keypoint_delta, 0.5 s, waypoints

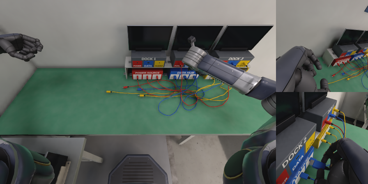R 326 453 488, -3 88 47, 100 -2 10, 5, tips 18 32 106, 18 60 108, 6 45 63, -10 43 57, -22 41 51. L -384 267 373, 81 56 -16, -19 -1 -98, 12, tips 18 -28 107, 17 -66 108, 6 -43 74, -10 -40 66, -21 -39 59. Base. Head 0 54. Camera 1407, 0 81 59, 100 0 0

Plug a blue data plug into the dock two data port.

R495510523514499502504499498t500503499i501495497m500500500r500500500l500500500 L500500500t500500501i500500500m500500500r500500500l500500499 B500500500 E499499
